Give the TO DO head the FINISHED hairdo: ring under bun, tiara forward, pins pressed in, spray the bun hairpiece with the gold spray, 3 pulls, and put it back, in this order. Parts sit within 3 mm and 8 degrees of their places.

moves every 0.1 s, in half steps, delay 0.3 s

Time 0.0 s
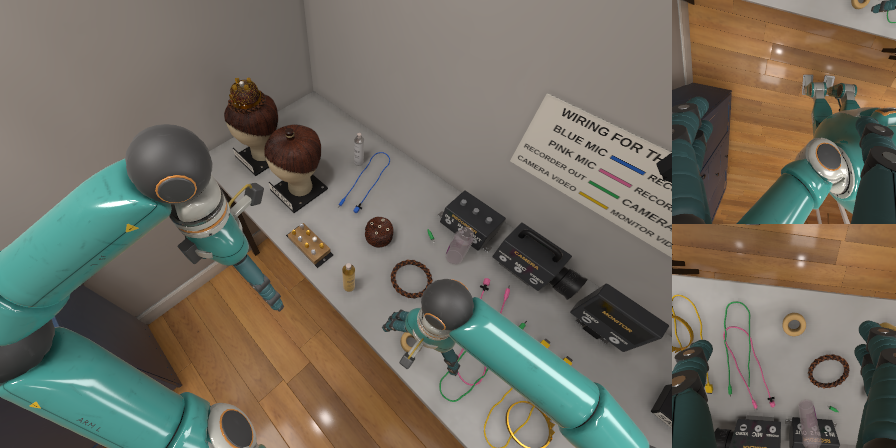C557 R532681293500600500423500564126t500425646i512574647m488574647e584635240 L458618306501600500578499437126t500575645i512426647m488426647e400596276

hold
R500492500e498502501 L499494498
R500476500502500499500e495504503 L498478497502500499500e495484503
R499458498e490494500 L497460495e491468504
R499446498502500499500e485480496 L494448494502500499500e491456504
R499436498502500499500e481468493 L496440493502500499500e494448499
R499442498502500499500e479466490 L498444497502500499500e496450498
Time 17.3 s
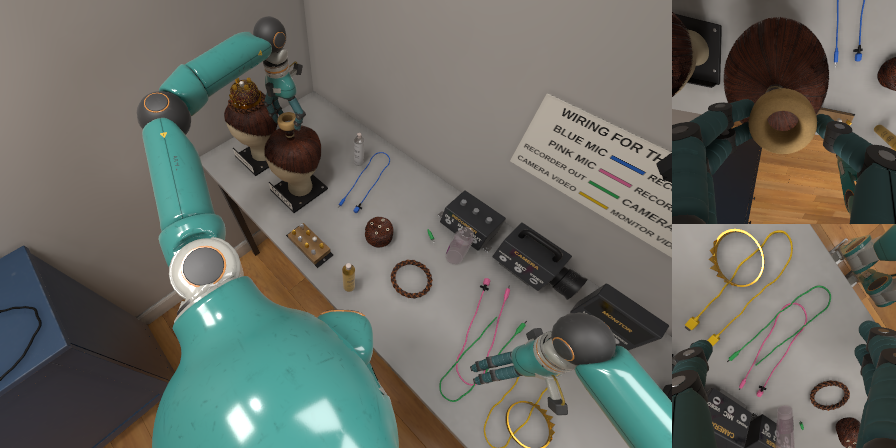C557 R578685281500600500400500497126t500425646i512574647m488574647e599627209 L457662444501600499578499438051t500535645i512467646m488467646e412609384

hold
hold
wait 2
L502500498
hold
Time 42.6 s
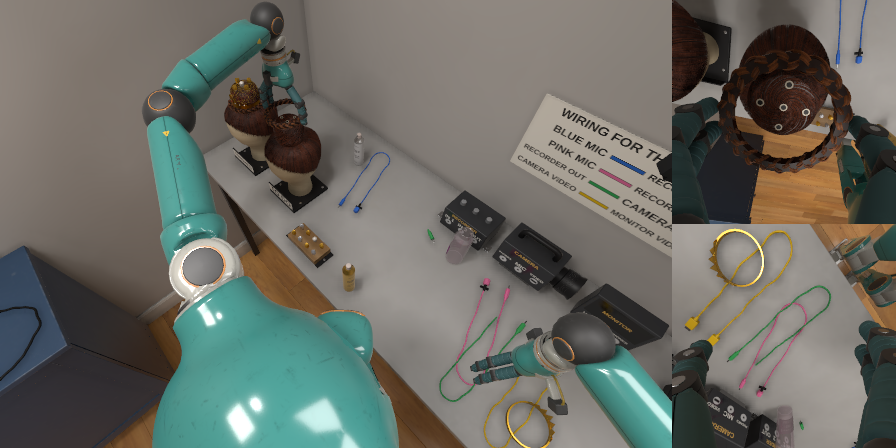C557 R578685281500600500400500497126t500425646i512574647m488574647e599627209 L458656445500600500579500439114t500567645i512436647m488436647e414608384

L502522502502500500500
L500526502
L500524500
L500524500
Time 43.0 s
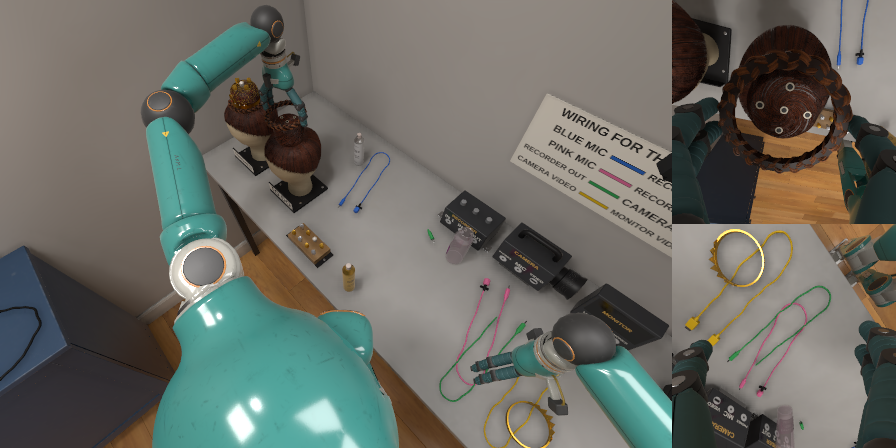C557 R578685281500600500400500497126t500425646i512574647m488574647e599627209 L458657445500600501579501439114t500566645i512436647m488436647e414608384

L500526500
L500532500t500498500i500502500
L500540500
L500544500m500502500
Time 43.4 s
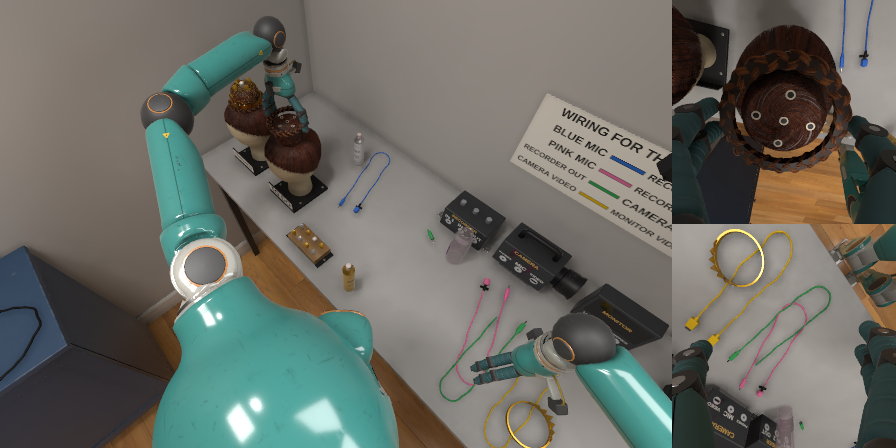C557 R578685281500600500400500497126t500425646i512574647m488574647e599627209 L458663445500600501579501439114t500566645i512436647m488436647e413609385

L500538500t500498501
L500530500
L500524500
hold
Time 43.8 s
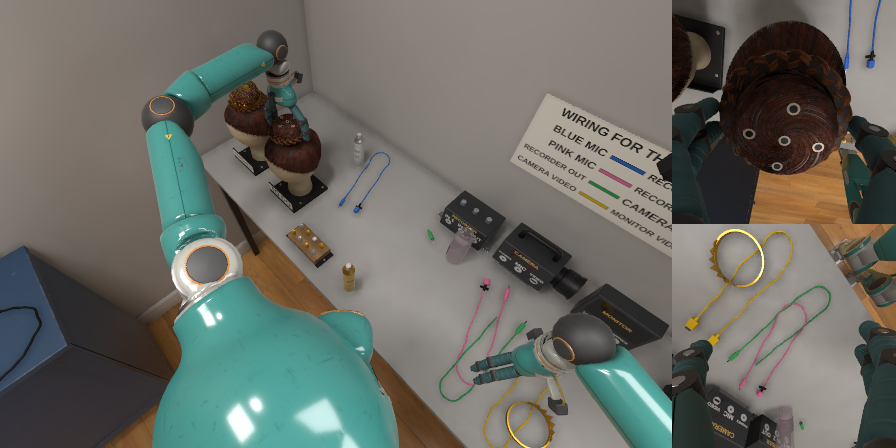C557 R578685281500600500400500497126t500425646i512574647m488574647e599627209 L458671445500600501579501439113t500566645i512436646m488436646e412612385

L502504500
hold
hold
R511520489t500504500i500496500m500496500 L500500500
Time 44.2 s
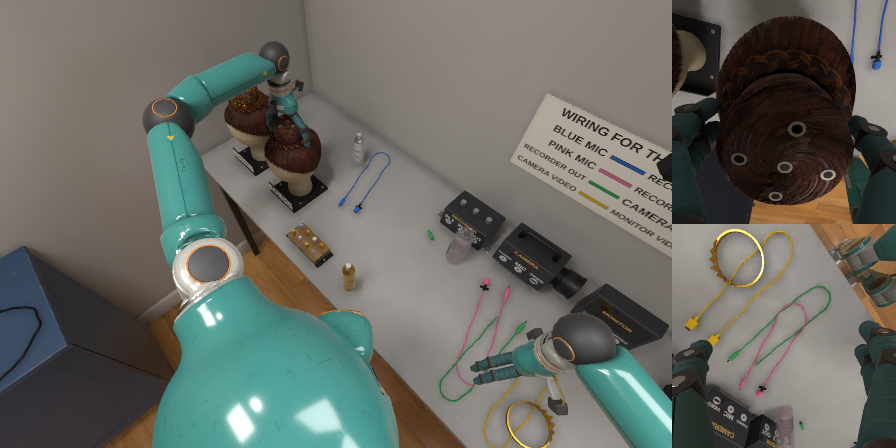C557 R578685281500600500400500497126t500425646i512574647m488574647e599627209 L458675445500600501579501439113t500566646i512436646m488436646e412612385

R527542479t500504501i500497501m500497501 Lt500499500i500501500m500501500
R540564466t500512504i500491503m500491503 Lt500501500i500499500m500499500
R548578459t500502500i500499500m500499500e488514455 Lt500503500i500497500m500497500
R552584457t500509502i500493502m500493502e488514457 Lt500504500i500496500m500496500
R554584455t500497497i500502498m500502498 L500496500t500505500i500495500m500495500
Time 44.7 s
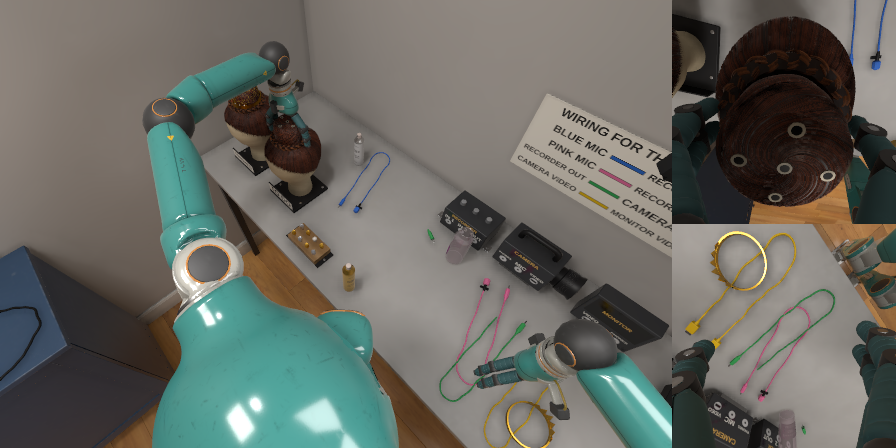C557 R582691278500600500400500497125t500429646i512571647m488571647e598630204 L458675445500600501579501439113t500566646i512436646m488436646e412612385

R552586455t500501500i500499500m500499500 L500476500t500505500i500494500m500494500e502490498
R550580457t500508501i500494501m500494501 L500446500t500503500e504482498
R540564466t500497499i500502499m500502499 L500424500e506476496
R529548474 L502418496
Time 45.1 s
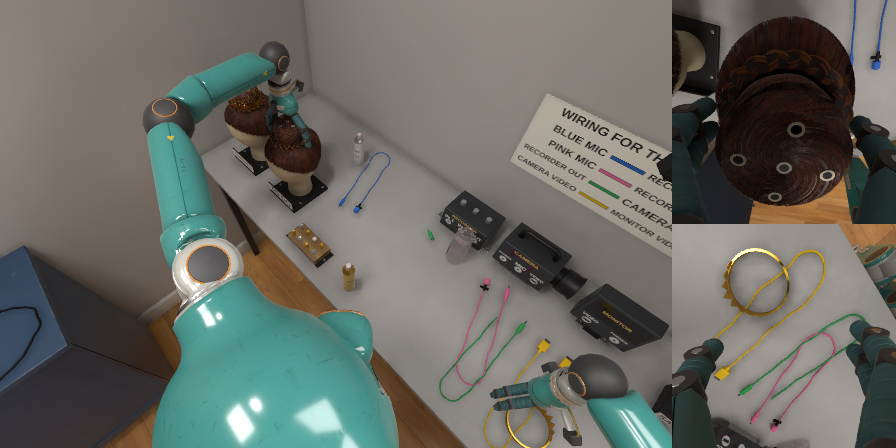C557 R593709269499600500400499497115t500434647i512566648m488566648e596633195 L458675445500600501579501439123t500571646i512431646m488431646e412612385

R515522489 L517420473
Rt500496499 L531438446
R500500500 L546458426
L556476413498500500500
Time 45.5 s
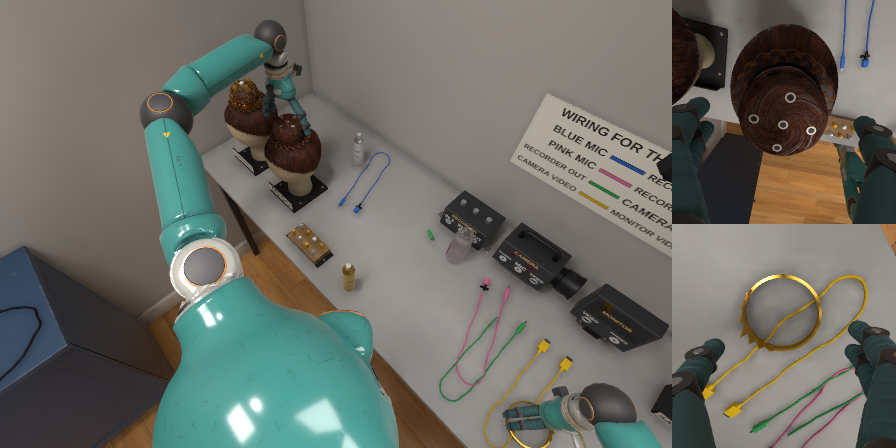C557 R601721262500600500400500497118t500432646i512567647m488567647e594636192 L459659444500600501579501439126t500573646i512427646m488427646e413607384

L559488409
L557492411
L546496428
L533496448498500500500
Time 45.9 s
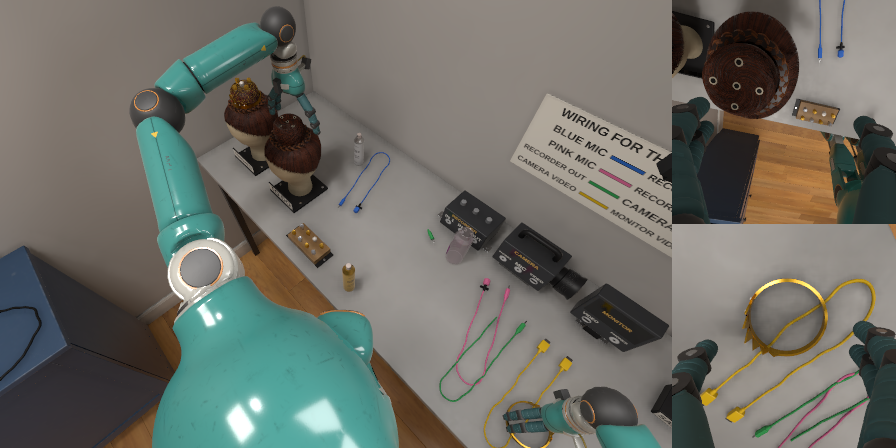C557 R601722262500600500400500497122t500430646i512569647m488569647e594636192 L469651427500600501579501439126t500573646i512427646m488427646e410605382

L519498473
hold
hold
hold
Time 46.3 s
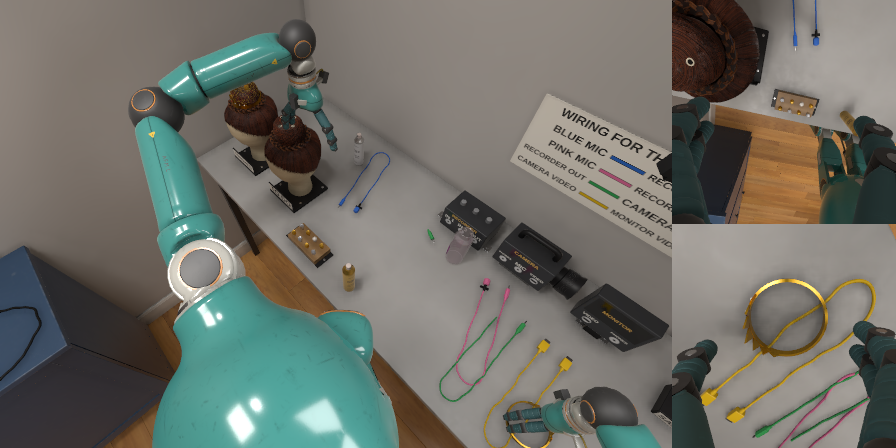C557 R601722262500600500400500497122t500430646i512569647m488569647e594636192 L478650413500600501579501439126t500573645i512427646m488427646e411604382

hold
R496518496
R494534494
R494546494
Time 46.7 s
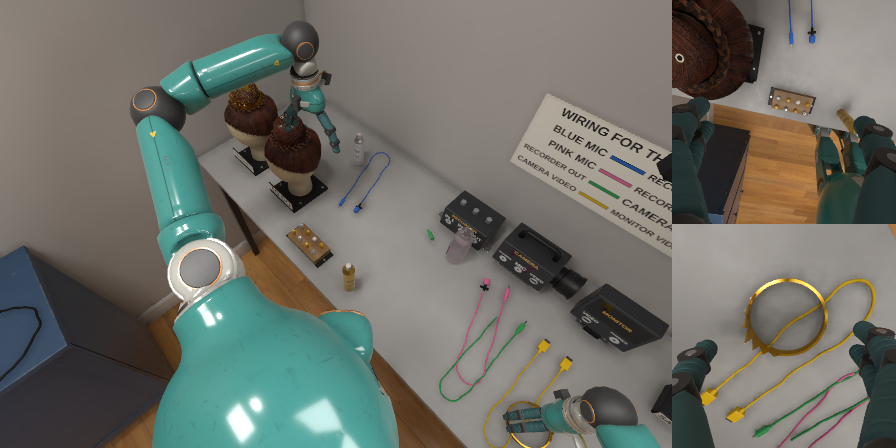C557 R601722262500600500400500497122t500430646i512569647m488569647e594636192 L478650413500600500579500439126t500573646i512427646m488427646e412604382

R498546496
R498544498
R500536500
R500522500
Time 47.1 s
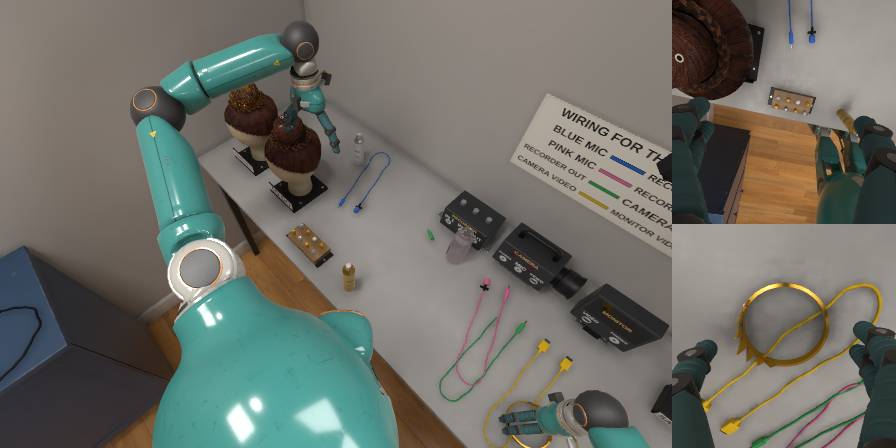C557 R600729261500600500400500497122t500430646i512569647m488569647e594641193 L478650413500600500579500439126t500573646i512427646m488427646e412604382

hold
hold
Rt500505500i500496500m500496500
Rt500513500i500488500m500488500
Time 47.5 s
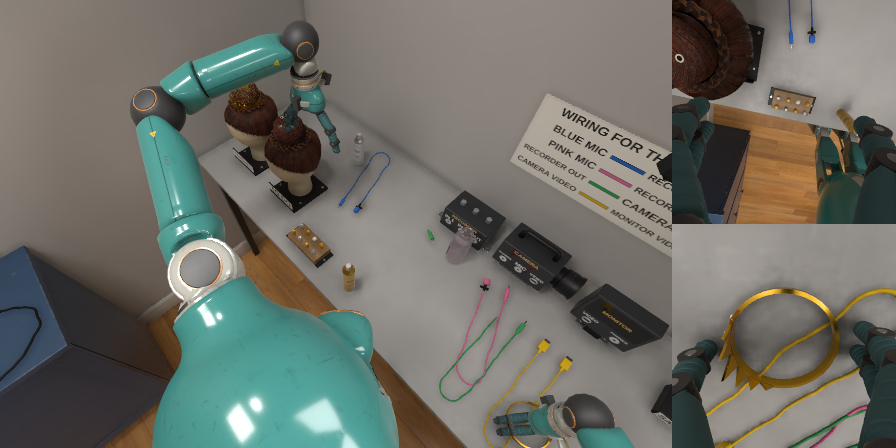C557 R600735261500600500400500497122t500430646i512569647m488569647e594643194 L478649413500600500579500439126t500573646i512427646m488427646e411604382

hold
Rt500510500i500488500m500488500
Rt500507500i500488500m500488500
Rt500506500i500488500m500488500
Rt500506500i500494500m500494500
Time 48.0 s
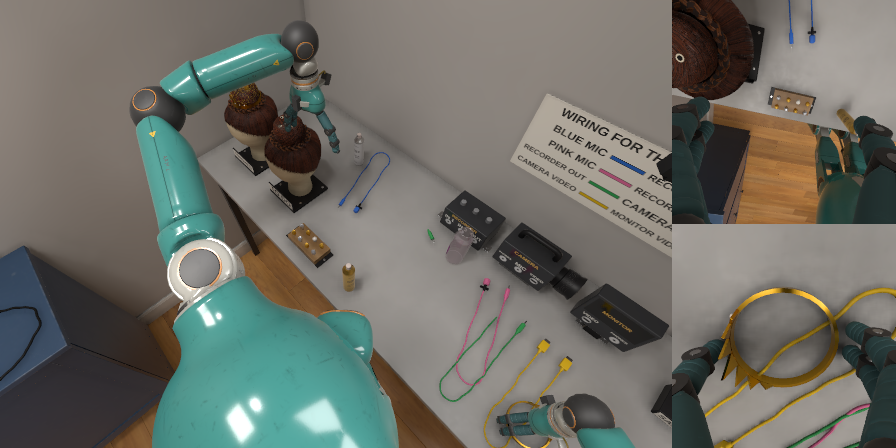C557 R600735261500600500400500497102t500440645i512560646m488560646e594643194 L478650413500600500579500439126t500573646i512427646m488427646e412604382

Rt500497501i500498501m500498501
Rt500499501i500496501m500496501
Rt500501501i500495501m500495501
R500502500t500505500i500493500m500493500
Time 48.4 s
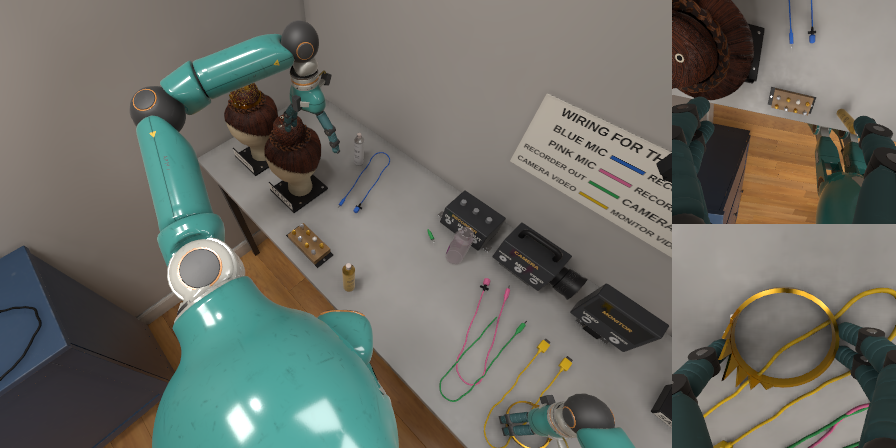C557 R600735261499600500400499497096t500441646i512554646m488554646e594643194 L478650413500600500579500439126t500573646i512427646m488427646e412604382

R502488500
R502474500i500493500
R502464500
R500468500t500505501
R498480500i500495501
hold
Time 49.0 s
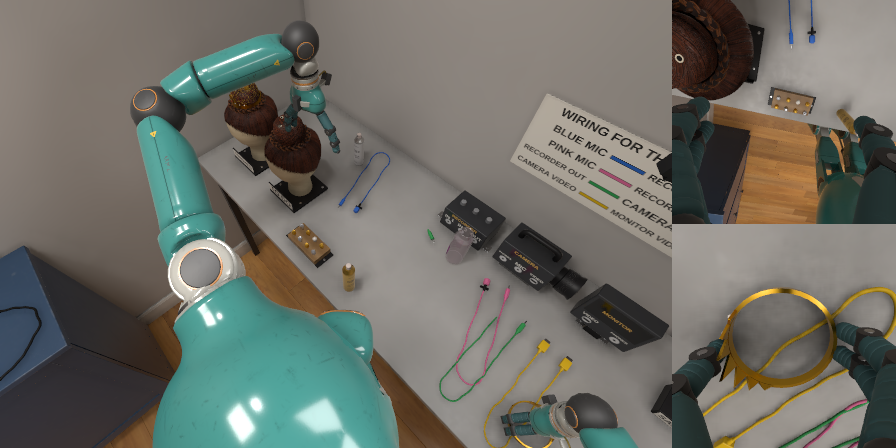C557 R600731261500600500400500497094t500441645i512552646m488552646e594641193 L479649413500600500579500439126t500573646i512427646m488427646e412604382

hold
hold
R500474500
R500444502 L502502496500502500500
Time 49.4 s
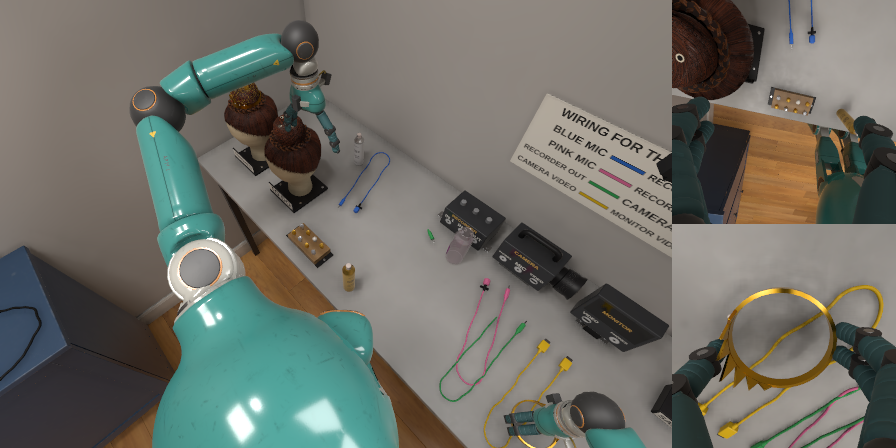C557 R600728261500600500400500497094t500441645i512552647m488552646e594639192 L478650413500600500579500439126t500573645i512427646m488427646e412604382

R498416506 L509504476500504500500
R495402512 L520510451500508500500
R491398526 L532516426500514500500
R486404541e509468528 L541520410500518500500e512492501
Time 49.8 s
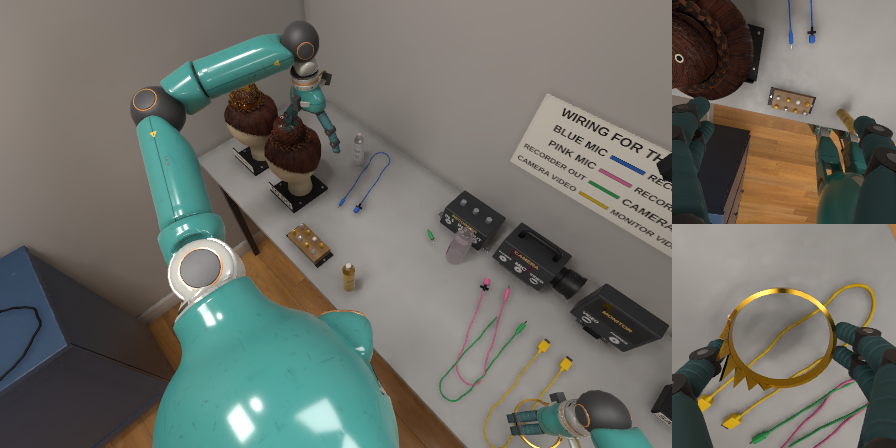C557 R600720261500600500400500497094t500441645i512552647m488552646e594634191 L479650412500600500578500438126t500573646i512427646m488427646e411604382

R479414559 L545520402500518500500e522490505
R474424573 L545520400498518500500e526490507
R470442586 L543522400498518500500
R471454590 L543520400500518500500
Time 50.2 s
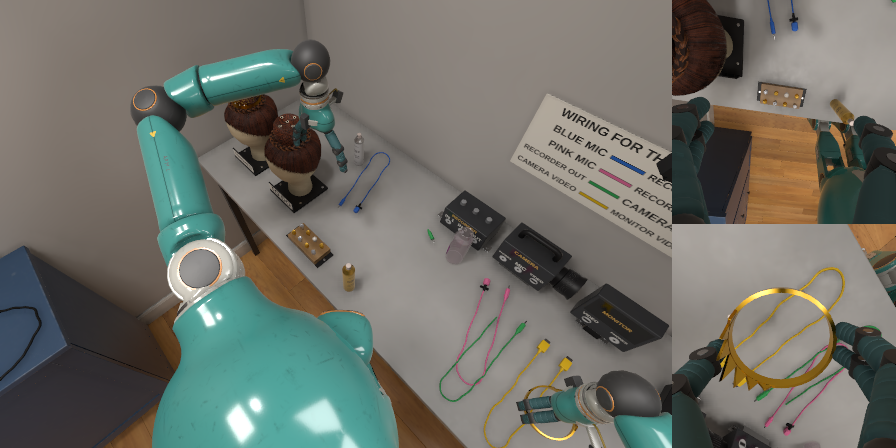C557 R597699268500600500400500497094t500441645i512552647m488552646e595627195 L486653396500600501571501430126t500573646i512427646m488427646e414603383

R474470575 L545522400500518500500
R483478553 L545520402498518500500
R491490526 L545520400498518500500
R496498508 L543520400498518498500e580490504
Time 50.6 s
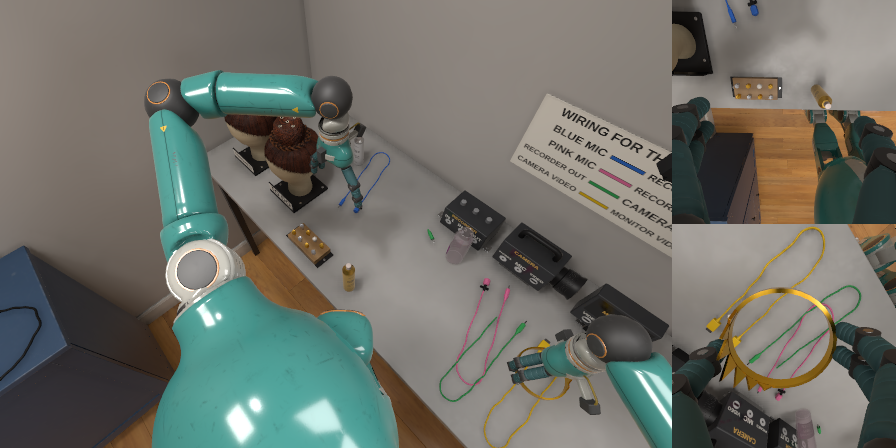C557 R591687286500600500400500497094t500441645i512552647m488552646e600628213 L496658374499600501561501421126t500573646i512427646m488427646e424601385

L545520400498520498500
R500500500 L545520400500520500500
L545520402500518500500
L541520406498516500500
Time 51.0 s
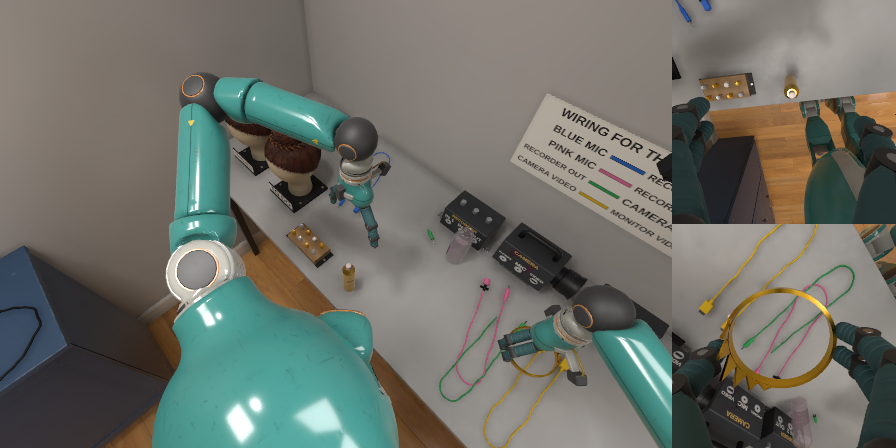C557 R589685291500600500400500497094t500441645i512552647m488552646e600629217 L505662353500600500550500413126t500573646i512427646m488427646e441600386

L534516422498514498500e581494478
L523510445500510498500
L513504471500506500500
L504502492498502500500
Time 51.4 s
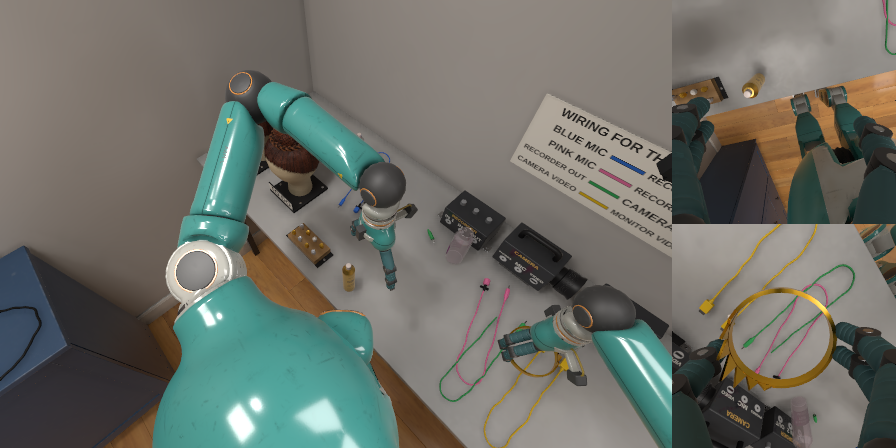C557 R589685291500600500400500497094t500441645i512552647m488552646e600629217 L514666332499600500538500408126t500573646i512427646m488427646e463599383

hold
hold
hold
hold
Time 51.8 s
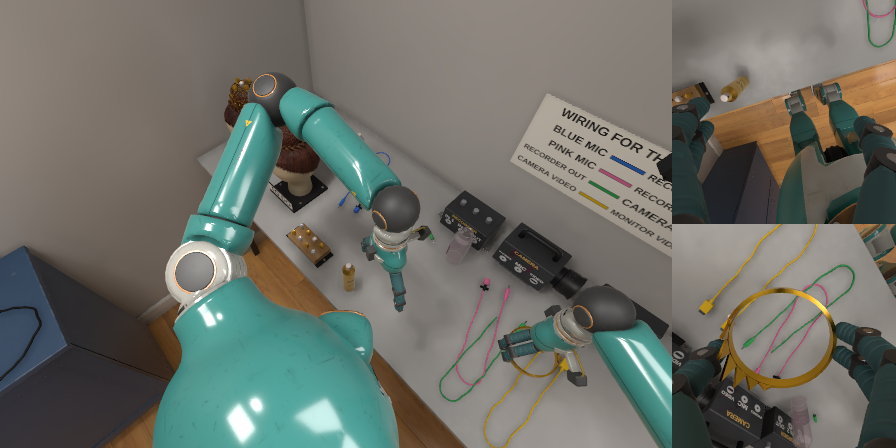C557 R589685291500600500400500497094t500441645i512552647m488552646e600629217 L517667326500600500535500406126t500573646i512427646m488427646e467599381

hold
R502500498
hold
hold
hold
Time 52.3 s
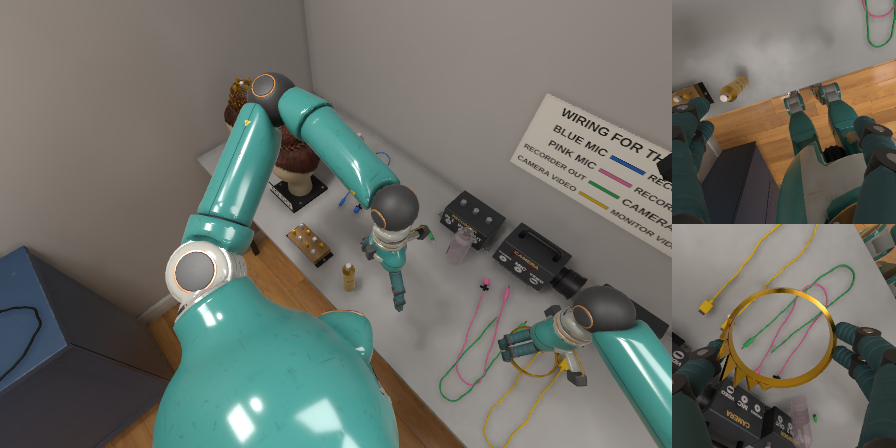C557 R589685291500600500400500497094t500441645i512552647m488552646e600629217 L517667326500600500535500406126t500573646i512427646m488427646e467599381

hold
B500503502
B501506504
B502510505
B502514507
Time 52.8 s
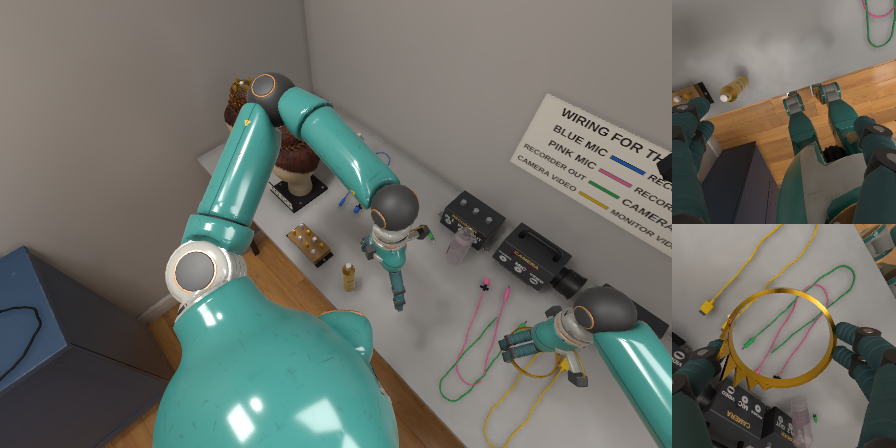C557 R589685291500600500400500497094t500441645i512552647m488552646e600629217 L517667327500600500535500406126t500573646i512427646m488427646e466599382

B503517509
B503519511
B504522512
B504525514
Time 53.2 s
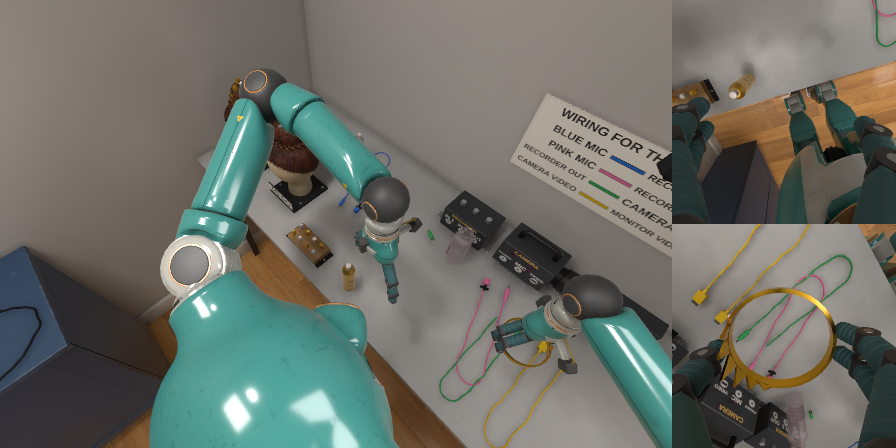C557 R586685298500600500400500494094t500441645i512552647m488552646e598629224 L512667332500600500537500407126t500573646i512427646m488427646e461599386

B505528515
B505531516
B505533517
B505534519
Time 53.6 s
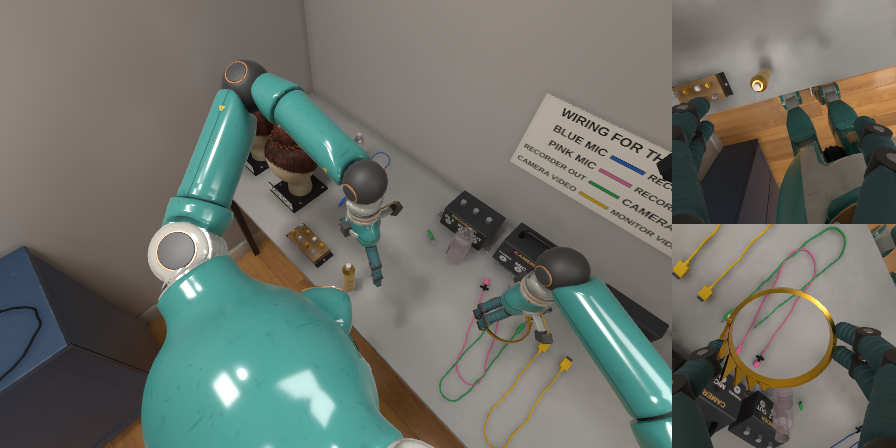C557 R578685312500600500400500490094t500441645i512552647m488552646e594629238 L503667343500600500541500409126t500573646i512427646m488427646e450599394

B506536520
B506537520
B506538521
B506539521
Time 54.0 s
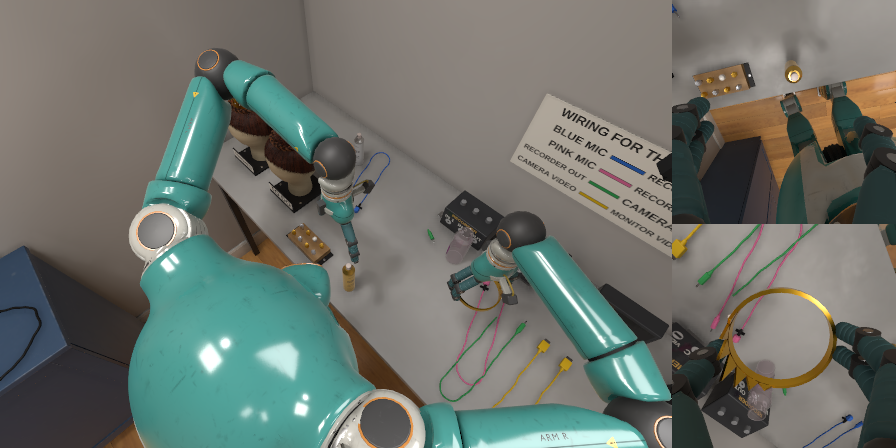C557 R567685330500600500401500485094t500441645i512552647m488552646e586629257 L491667356500600500546500411126t500573646i512427646m488427646e434599405

B506540521
B506540521
B507540522
B507539522
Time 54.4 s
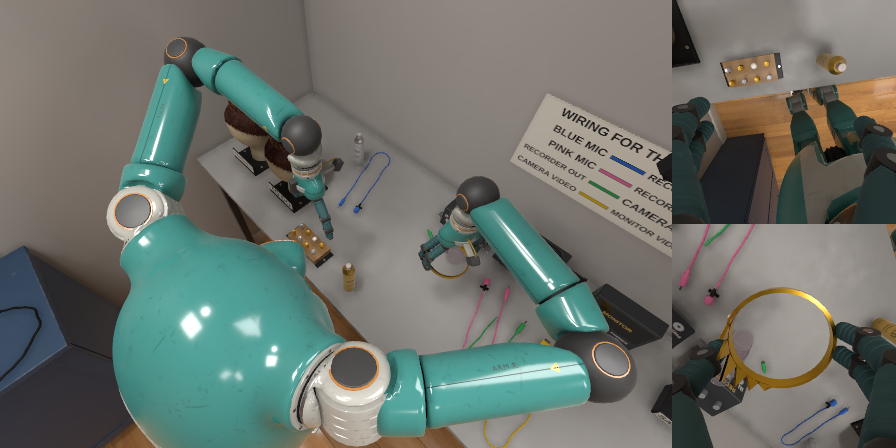C557 R553685350500600500402500479094t500441645i512552647m488552646e577629278 L475667371500600500551500414126t500573646i512427646m488427646e416599417

B506539521
B506538520
B506536520
B505534519
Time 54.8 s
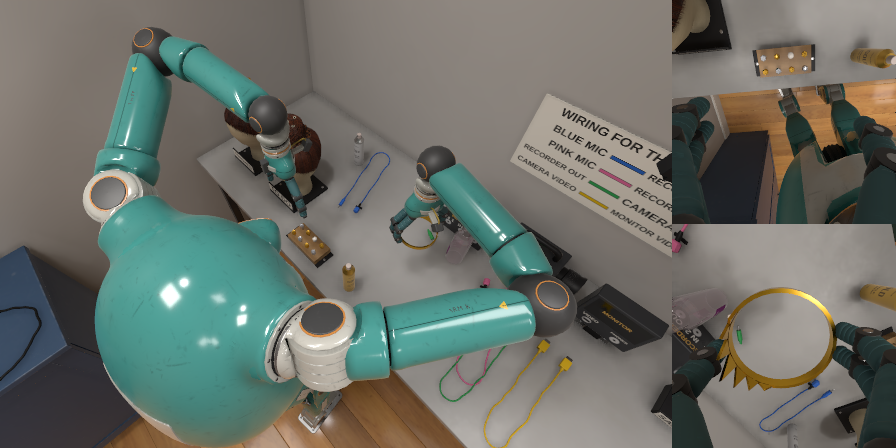C557 R538685369500600500404500473094t500441645i512552647m488552646e566629299 L459667386500600500556500417126t500573646i512427646m488427646e397599427

B505533518
B505531516
B505528515
R500500500 B504526514
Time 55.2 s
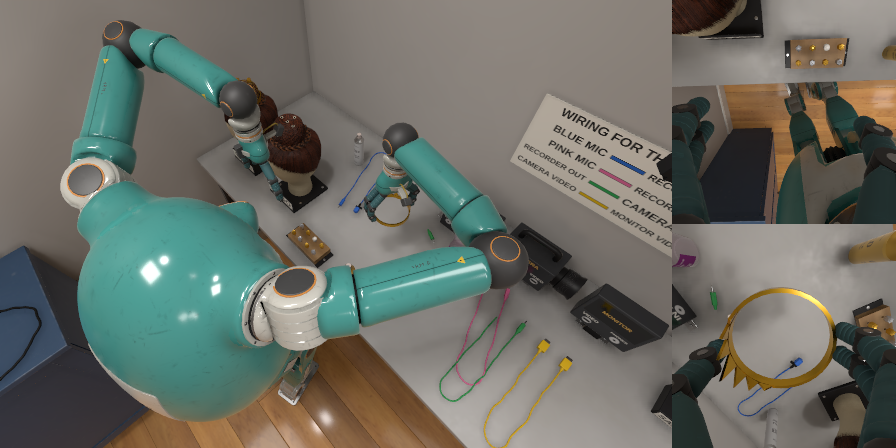C557 R523685385500600500406500467094t500441645i512552647m488552646e556629317 L443667397500600500561500421126t500573646i512427646m488427646e379599435

B504523513
B503520511
B503517509
B502514508
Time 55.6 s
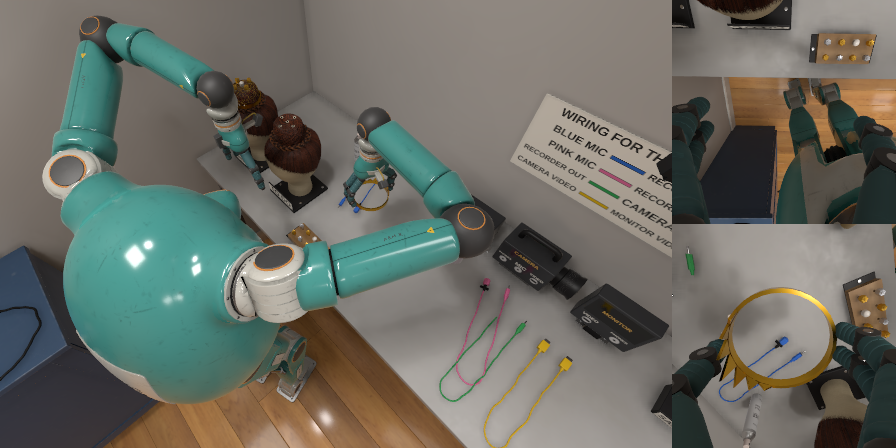C557 R511685397500600500407500463094t500441645i512552647m488552646e547629330 L431667406500600500564500424126t500573646i512427646m488427646e365599440

B502511506
B501507504
B501504502
hold
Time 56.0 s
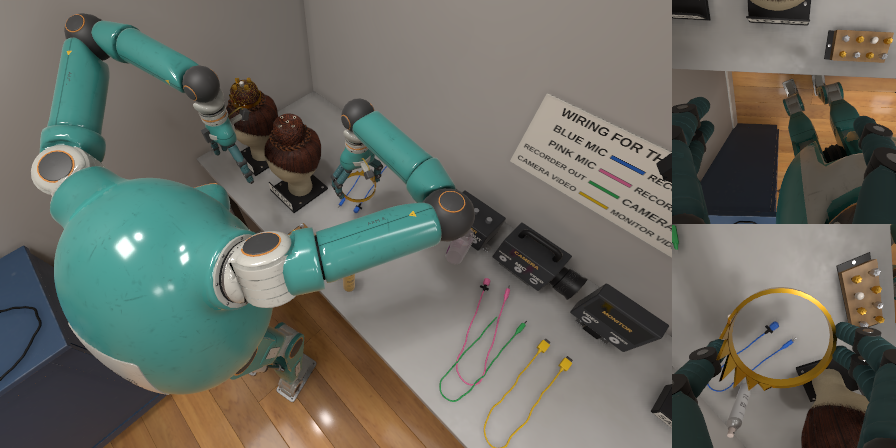C557 R504685403500600500408500461094t500441645i512552647m488552646e542629337 L424667410500600500566500425126t500573646i512427646m488427646e358599443

hold
hold
hold
hold
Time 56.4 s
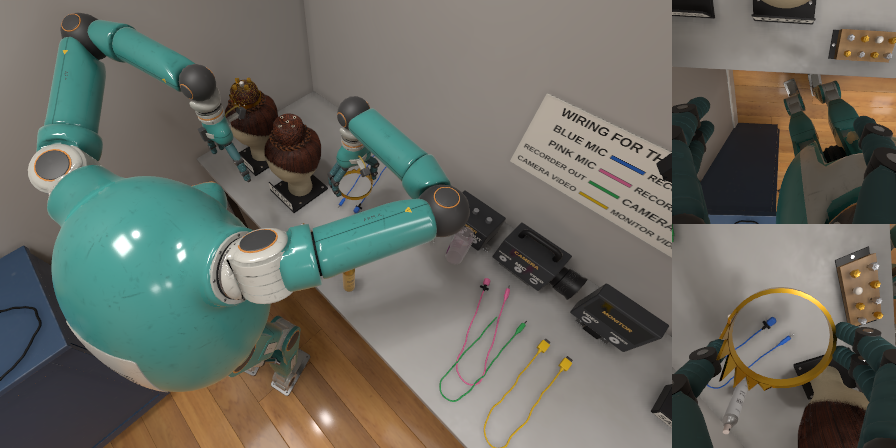C557 R504685404500600500408500461094t500441645i512552647m488552646e541629339 L423667411500600500567500425126t500573646i512427646m488427646e356599443

E492500
E469500
E436500
E403500
E382500
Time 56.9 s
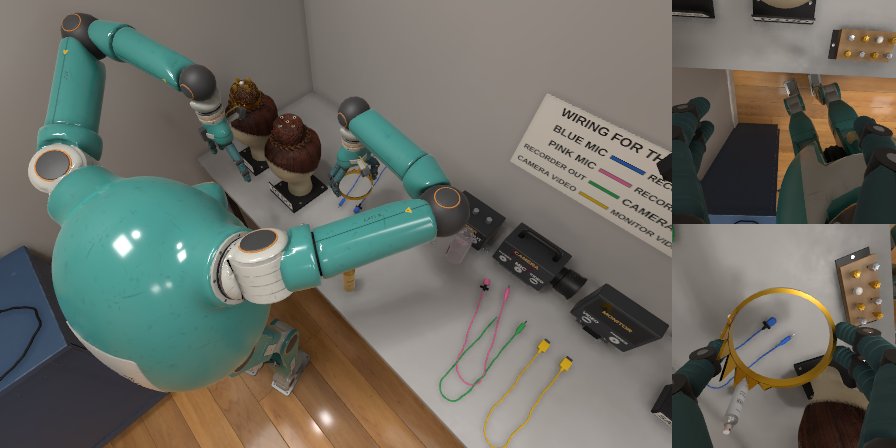C557 R504685404500600500408500461094t500441645i512552647m488552646e541629339 L423667411500600500567500425126t500573646i512427646m488427646e356599443

E379500
E393500
E424500
hold
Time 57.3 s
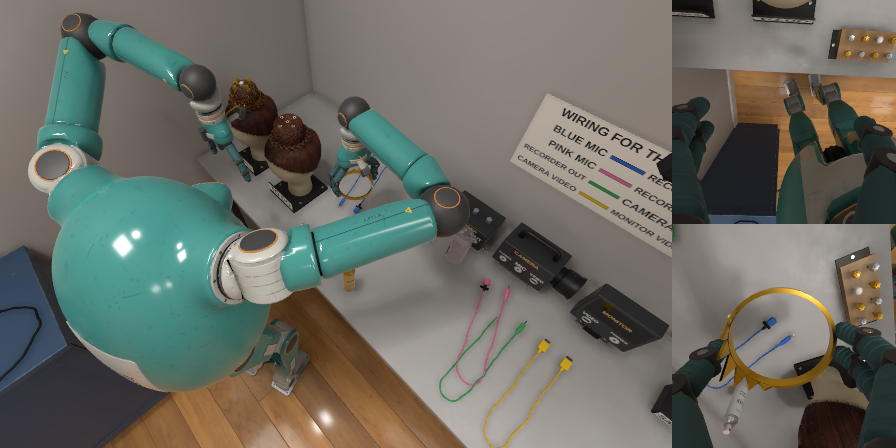C557 R504685404500600500408500461094t500441645i512552647m488552646e541629339 L423667411500600500567500425126t500573646i512427646m488427646e356599443

hold
hold
hold
hold
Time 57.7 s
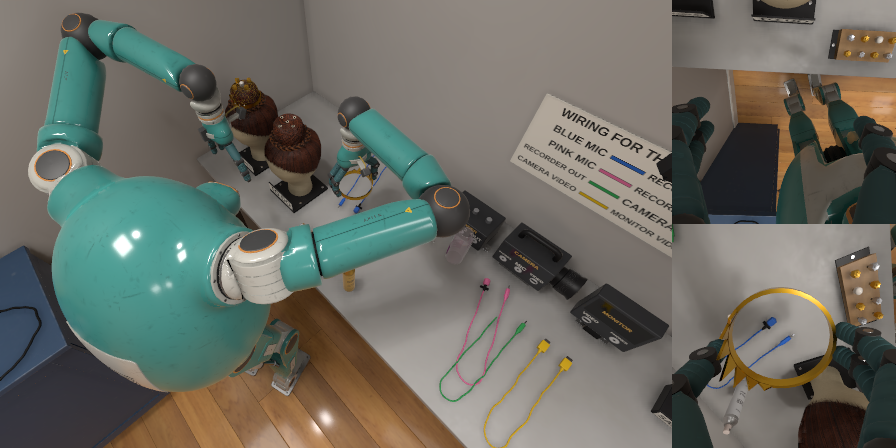C557 R504685404500600500408500461094t500441645i512552647m488552646e541629339 L423667411500600500567500425126t500573646i512427646m488427646e356599443

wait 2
R500490500500508500500 L488500523
R500480500500520500500 L478500549
R498468501500530500500 L465500573
R496464502500534500500 L461500584
